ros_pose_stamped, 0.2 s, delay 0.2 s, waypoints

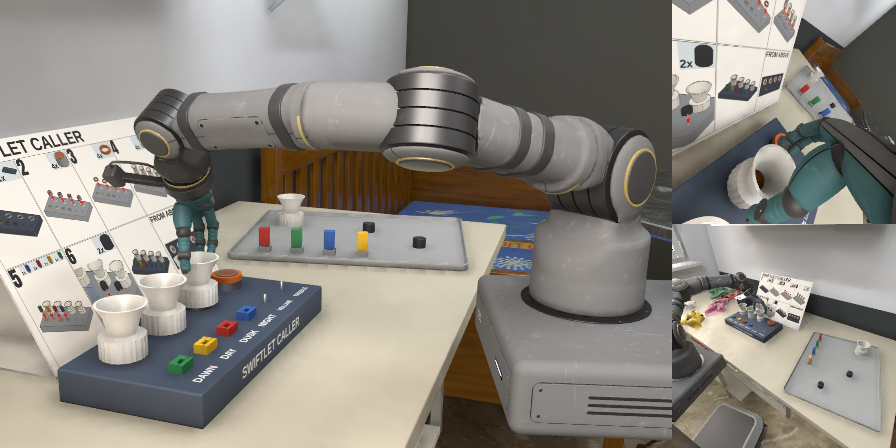R 554 -81 110, 0 1 -100, -10 -100 -1, 67, tips 13 -2 104, 20 79 105, 5 78 105. Base. Camera 314 853 395, 5 -97 -24, -100 -6 1
pose: {position: {x: 0.5537, y: -0.0808, z: 0.1104}, orientation: {x: -0.999, y: 0.048, z: 0.002, w: 0.004}}
gripper: {position: 0.0675}
thumb: {thumb_x: 0.0128, thumb_y: -0.0015, thumb_z: 0.1041}
index: {index_x: 0.0201, index_y: 0.0786, index_z: 0.1052}
middle: {middle_x: 0.0050, middle_y: 0.0785, middle_z: 0.1048}
base: {forward: 0.0000, left: 0.0000, turn_left: 0.000}

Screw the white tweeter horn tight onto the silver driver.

pose: {position: {x: 0.5525, y: -0.0806, z: 0.1096}, orientation: {x: -0.911, y: -0.412, z: 0.002, w: 0.005}}
gripper: {position: 0.0672}
thumb: {thumb_x: 0.0123, thumb_y: -0.0009, thumb_z: 0.1040}
index: {index_x: 0.0201, index_y: 0.0789, index_z: 0.1051}
middle: {middle_x: 0.0050, middle_y: 0.0785, middle_z: 0.1045}
base: {forward: 0.0000, left: 0.0002, turn_left: 0.001}
